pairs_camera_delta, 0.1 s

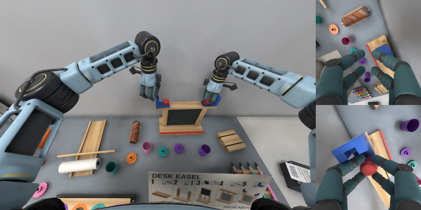R 278 -30 592, 0 66 75, -39 69 -61, 10, tips 20 -13 130, 19 14 130, -19 14 130, -19 -14 130. L -33 -45 501, 0 67 74, 43 -68 60, 12, tips 19 14 131, 19 -14 131, -19 -14 131, -19 14 131. Base. Head 0 48. Camera 690, 0 -67 -74

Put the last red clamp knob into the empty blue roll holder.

R: position x=+0 y=+0 z=+0 grip=+3 thumb thumb_x=+0 thumb_y=-2 thumb_z=+0 index index_x=+0 index_y=+1 index_z=+0 middle middle_x=+0 middle_y=+1 middle_z=+0 ring ring_x=+0 ring_y=-1 ring_z=+0 | L: position x=+1 y=-1 z=+0 rotation rx=-0.1 ry=-0.4 rz=-0.3 grip=+1 thumb thumb_x=+0 thumb_y=+0 thumb_z=+0 index index_x=+0 index_y=+0 index_z=+0 middle middle_x=+0 middle_y=-1 middle_z=+0 ring ring_x=+0 ring_y=+1 ring_z=+0 | base forward=+0 left=+0 turn_left=+0.0 | head pan=+0.2 tilt=+0.0
